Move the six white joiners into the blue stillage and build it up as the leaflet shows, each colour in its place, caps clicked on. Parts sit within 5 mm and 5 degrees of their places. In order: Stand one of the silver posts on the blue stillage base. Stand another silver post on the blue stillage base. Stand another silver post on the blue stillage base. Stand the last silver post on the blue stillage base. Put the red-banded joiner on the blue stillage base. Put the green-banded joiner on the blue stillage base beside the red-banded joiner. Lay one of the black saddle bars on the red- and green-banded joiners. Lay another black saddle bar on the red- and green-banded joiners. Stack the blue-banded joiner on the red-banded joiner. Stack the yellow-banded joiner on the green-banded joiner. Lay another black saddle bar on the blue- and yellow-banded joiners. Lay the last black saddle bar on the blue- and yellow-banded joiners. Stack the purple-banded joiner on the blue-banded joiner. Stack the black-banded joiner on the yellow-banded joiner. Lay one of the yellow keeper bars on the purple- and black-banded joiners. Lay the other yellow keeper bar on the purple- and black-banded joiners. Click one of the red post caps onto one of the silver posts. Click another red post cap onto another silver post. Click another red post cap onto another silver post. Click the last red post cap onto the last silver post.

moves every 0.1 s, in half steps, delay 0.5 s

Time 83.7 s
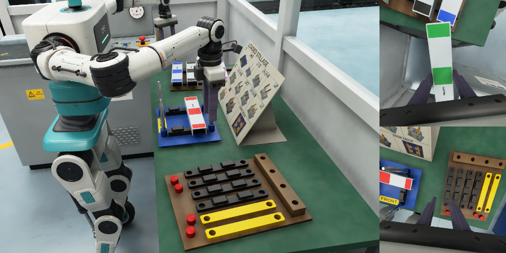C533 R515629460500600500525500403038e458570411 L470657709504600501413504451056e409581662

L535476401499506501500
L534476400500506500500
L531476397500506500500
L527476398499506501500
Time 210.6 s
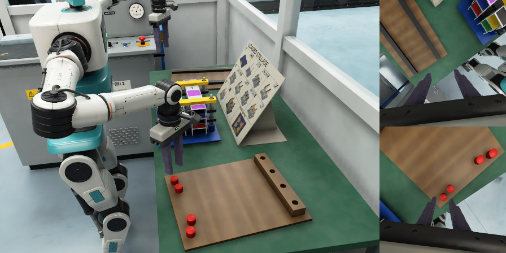C533 R485664440500600500439500421038e430582391 L467629621500600500461500408068e406573661

R500542500
R500534500
R500524500
R500516500
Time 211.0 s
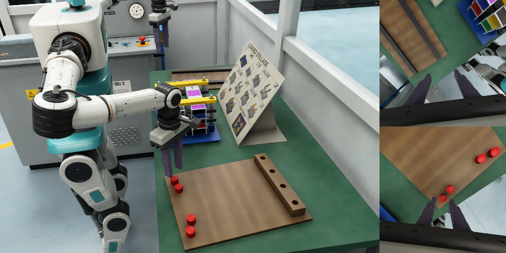C533 R484668440500600500439500421038e430582391 L467629621500600500461500408068e406573661

hold
R500502500
R500500500499500499462
hold
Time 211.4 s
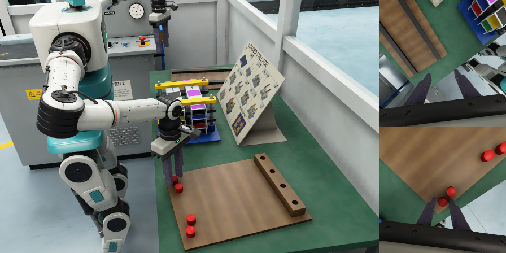C533 R484676440499600500439500421038e432583392 L467629621500600500461500408068e406573661

hold
hold
R500498500
R500488500
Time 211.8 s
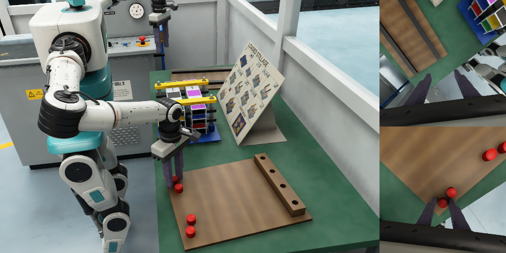C533 R484678440500600500439500421038e433583392 L467629621500600500461500408068e406573661

R500472500
R500454500
R500446500
R500464500
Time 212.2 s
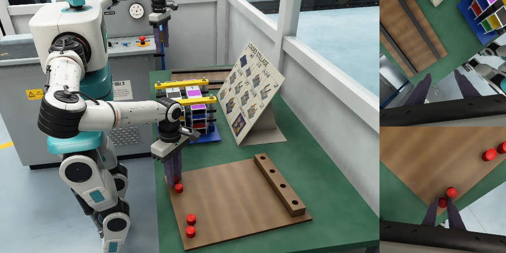C533 R484678440500600500439500421025e433583392 L467629621500600500461500408068e406573661

R500488500
hold
hold
R512492511
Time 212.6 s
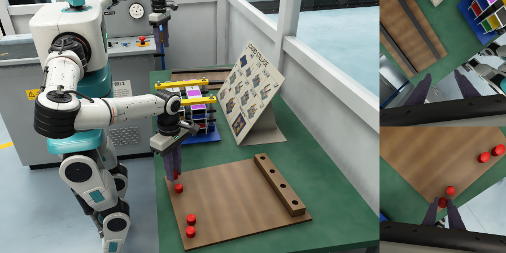C533 R484670440501600500439500421025e431582392 L467629621500600500461500408068e406573661

R528482523
R543474536
R551466548e568484522
R556458560e579474531 Le501494499
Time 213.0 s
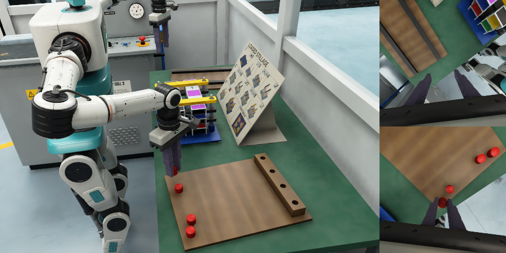C533 R484667440500600500439500421025e430582391 L467629621500600500461500408068e406573661

R560454570e583470539
R558454574501500499500
R552452579
R548452583
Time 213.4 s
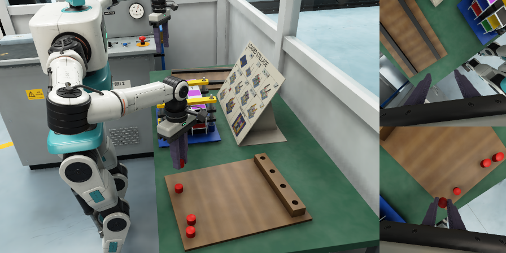C533 R491663446500600499439500421025e437581393 L467629621500600500461500408068e406573661

R542454586
R538454587
R533452588
R527452591e552468574
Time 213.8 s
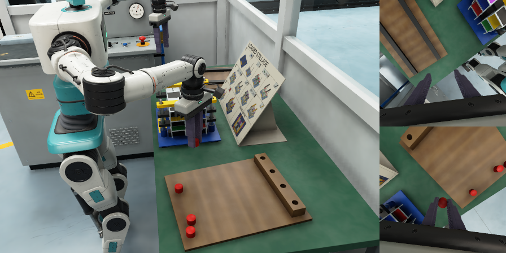C533 R503653461500600500439500421025e455576402 L467629621500600500461500408068e406573661

R522454593e547468576
R517460597e542474580
R513466598e538478584
R507478601
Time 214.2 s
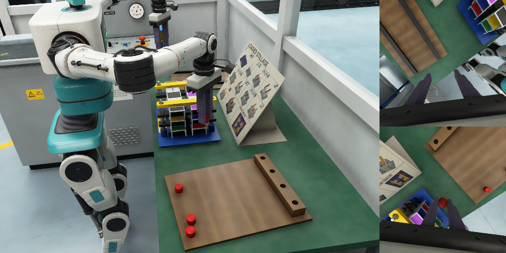C533 R512642480500600500439500421025e470571415 L467629621500600500461500408068e406573661

R501492603
R495498606
R491498607
R485500607
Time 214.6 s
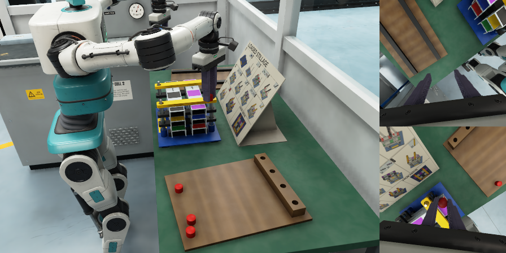C533 R517633501500600500439500421025e481564432 L467629621500600500461500408068e406573661

R480500601
R478500589
R479498575
R483498556
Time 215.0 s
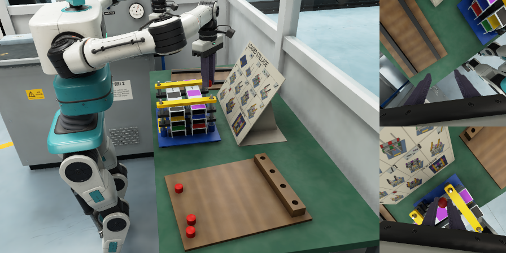C533 R516631524500600500439500421025e487562452 L467629621500600500461500408068e406573661

R488500538
R495500518
R500500506
hold
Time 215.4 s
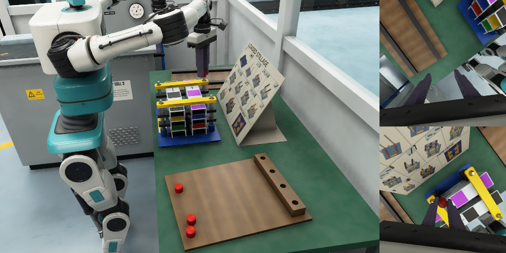C533 R512631545500600500439500421025e488562472 L467629621500600500461500408068e406573661

hold
R513506499
R527510500
R523514501
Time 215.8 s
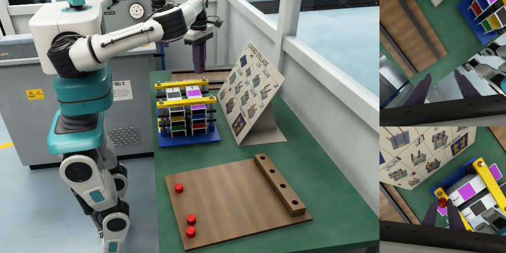C533 R510631552500600500439500421025e488562480 L467629621500600500461500408068e406573661

R511516501
R503516500
R501512499
R501510499
R501510501
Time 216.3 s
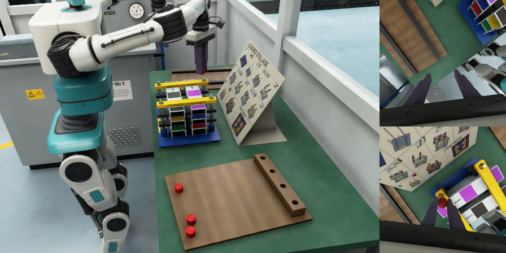C533 R513632552500600500439500421025e488563481 L467629621500600500461500408068e406573661

R500512500
R500512500
R500514500
R500516500
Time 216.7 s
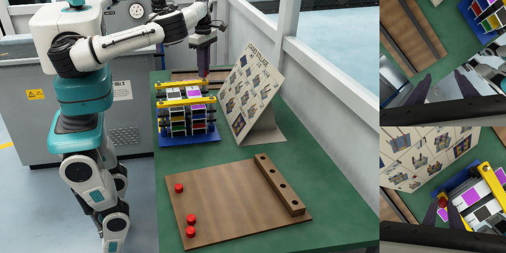C533 R514635552500600500439500421025e488565481 L467629621500600500461500408068e406573661

R500518500
R500516500
R500520500
R499524499
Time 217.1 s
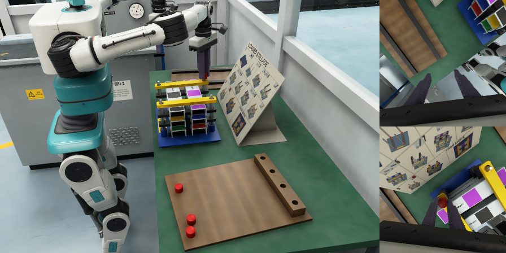C533 R514637552501600500439501421025e488566481 L467629621500600500461500408068e406573661

hold
hold
R501512499
R501502499
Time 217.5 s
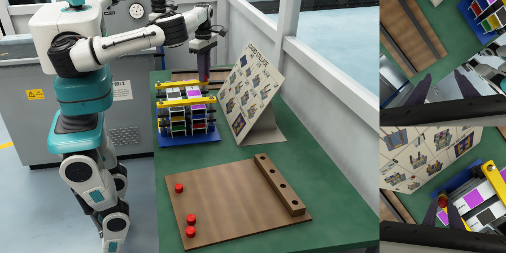C533 R514639552501600500439501421025e488567481 L467629621500600500461500408068e406573661

R500500500
hold
hold
hold
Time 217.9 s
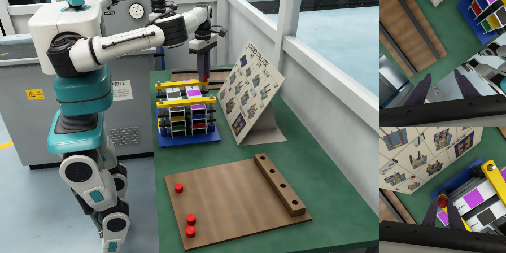C533 R514640552501600501438501421025e488567481 L467629621500600500461500408068e406573661

R500500500499500501514
hold
hold
hold
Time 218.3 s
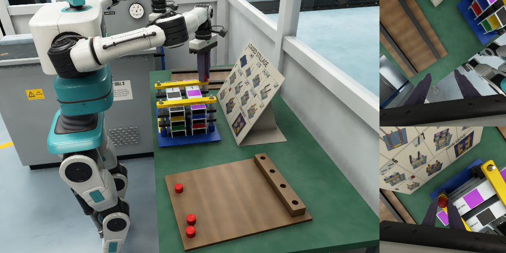C533 R514640552501600500439501421025e488567481 L467629621500600500461500408068e406573661

hold
hold
R500498500
R500482500
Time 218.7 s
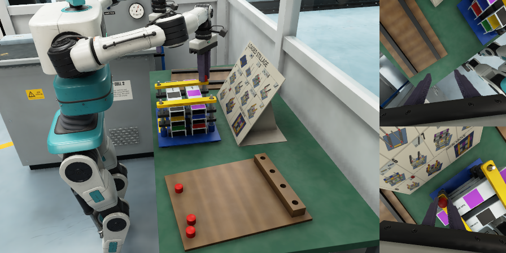C533 R514640552500600500439500421025e488567482 L467629621500600500461500408068e406573661

R502464496
R508456476
R516460451
R520476423
R524496404
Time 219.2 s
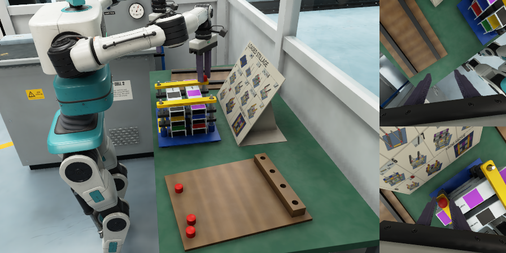C533 R514640552500600500439500421039e488567482 L467629621500600500461500408068e406573661

R522504395
R517506393e491496406
R512506393
R506506393
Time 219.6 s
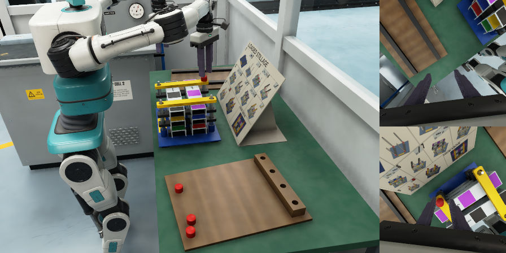C533 R516631547500600500439500421039e488563477 L467629621500600500461500408068e406573661

R500510392
R496514394
R490524396
R487534399
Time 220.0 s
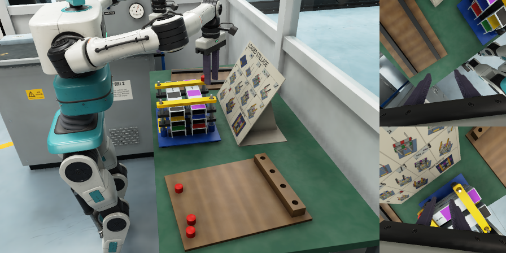C533 R520631525500600500439500421039e488562456 L467629621500600500461500408068e406573661

R482540401
R476540404
R471540405
R466540405
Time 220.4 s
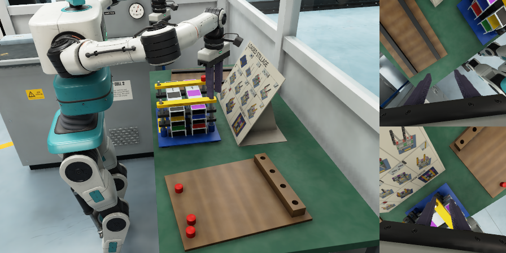C533 R521633501500600500439500421039e483564436 L467629621500600500461500408068e406573661

R461540406e430516434
R457540410
R454538412
R450540414
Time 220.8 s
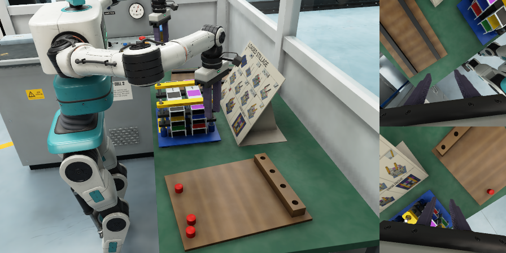C533 R517641479500600500439500421039e473569419 L467629621500600500461500408068e406573661

R442540417
R439540423
R444534435
R451528448
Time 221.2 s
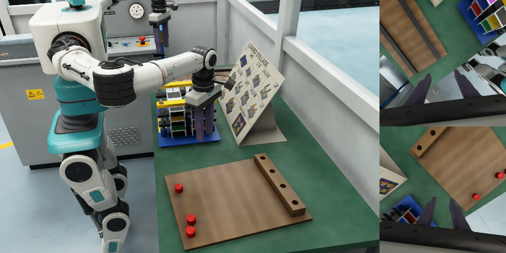C533 R509650459500600500439500421039e458574404 L467629621500600500461500408068e406573661

R463522461
R472516474
R485508486
R496502496
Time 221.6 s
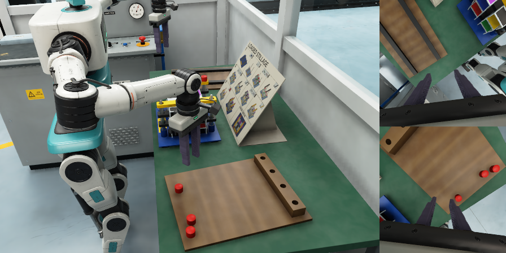C533 R497659441500600500439500421039e439580394 L467629621500600500461500408068e406573661

hold
hold
R501512499
R503526497
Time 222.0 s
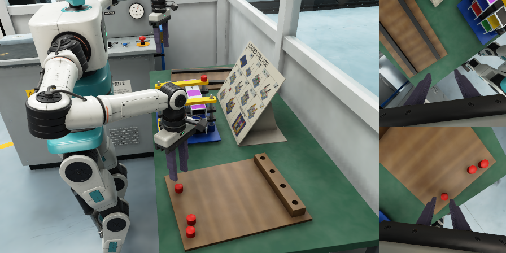C533 R488664432500600500439500421039e427582391 L467629621500600500461500408068e406573661

R501538499
R501544499
R500542500
R500534500
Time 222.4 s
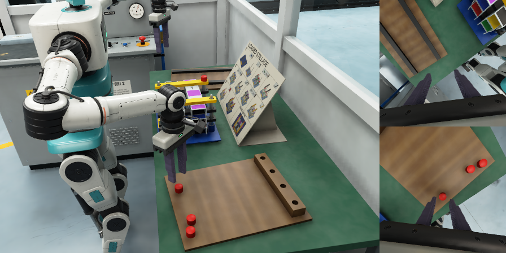C533 R488664431500600500439500421039e426582391 L467629621500600500461500408068e406573661

R500526500
R500516500
hold
R500502500
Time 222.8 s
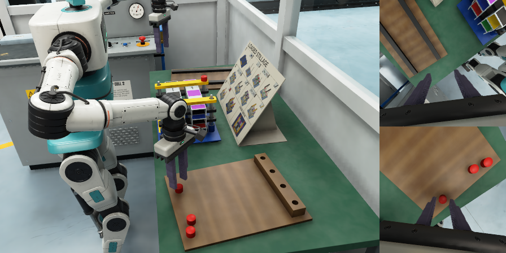C533 R488672431500600500439499421039e428582391 L467629621500600500461500408068e406573661

R501500501500500500461
hold
hold
hold
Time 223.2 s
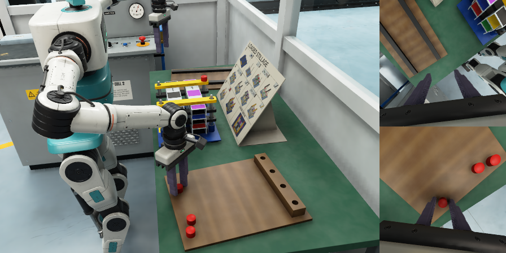C533 R488677431500600500439500421039e430582392 L467629621500600500461500408068e406573661

R500498500
R500486500
R500472500
R500456500
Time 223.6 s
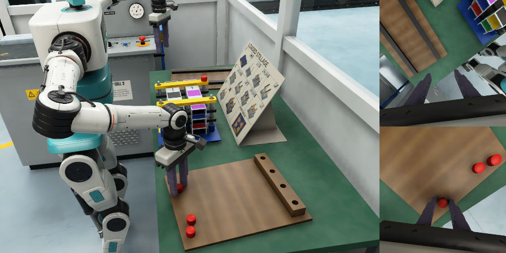C533 R488678431500600500439500421028e431582392 L467629621500600500461500408068e406573661

R499446499
R499462499
hold
hold
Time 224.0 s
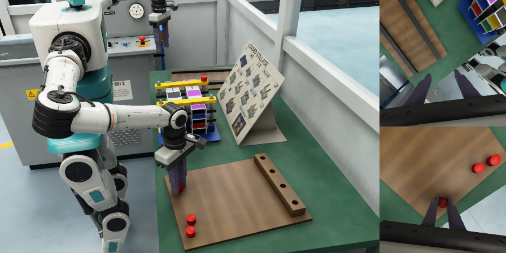C533 R488676431500600500439500421025e430582391 L467629621500600500461500408068e406573661

hold
R509492516
R518482532501498499500
R527472551500494500500
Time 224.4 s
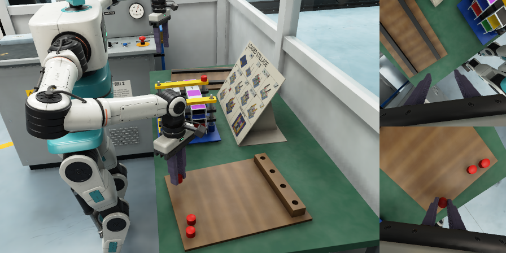C533 R488667431500600500439500421025e427582391 L467629621500600500461500408068e406573661

R530466567500494500500
R531460580500494500500e575480524 Le499500499
R529454589501492501500
R527450594500492500500
